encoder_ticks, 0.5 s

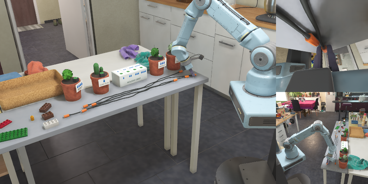R joints 43 53 2 106 -46 54 -34, 345 -338 777, -47 -5 -88, 11 -99 0, 12. Torso joints 507. Base. Camera 537 1239 1484, 8 -88 -46, -100 -7 -4
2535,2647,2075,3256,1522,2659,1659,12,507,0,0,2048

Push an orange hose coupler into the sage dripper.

2543,2517,2081,3343,1527,2600,1668,6,507,0,0,2048
